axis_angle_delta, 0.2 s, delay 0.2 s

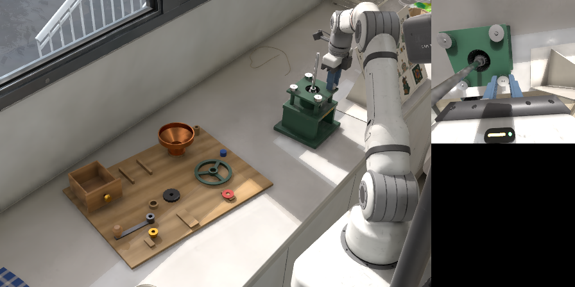R 518 -484 182, 1 1 -100, 4 -100 -1, 25. Base. Camera -281 953 1233, 52 -57 -64, -73 -69 2

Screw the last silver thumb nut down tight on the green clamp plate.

position: 0.0 0.0 0.0; rotation: 0.43 0.19 0.88 0.1; gripper: 3.5
base: 0.0 0.0 0.0
